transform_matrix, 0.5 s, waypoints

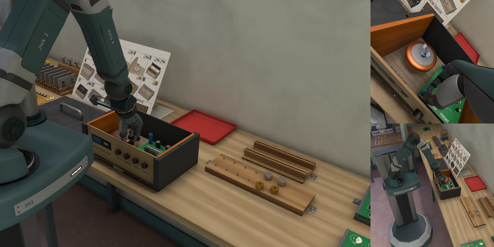R 62 425 69, -1 -28 -96, 3 96 -28, 2, tips 15 34 124, 16 58 125, 7 44 66. Base. Camera 681 -410 722, -39 79 -48, 88 47 5
matrix: -0.999 0.034 -0.007 0.062 0.034 0.961 -0.276 0.425 -0.002 -0.276 -0.961 0.069; gripper: 0.002; thumb: 0.015 0.034 0.124; index: 0.016 0.058 0.125; middle: 0.007 0.044 0.066
base: 0.000 0.000 0.000

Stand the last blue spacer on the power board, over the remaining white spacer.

matrix: -0.999 0.033 -0.005 0.062 0.034 0.963 -0.266 0.426 -0.004 -0.266 -0.964 0.070; gripper: 0.008; thumb: 0.015 0.030 0.124; index: 0.016 0.063 0.125; middle: 0.007 0.044 0.067
base: 0.000 0.000 -0.001
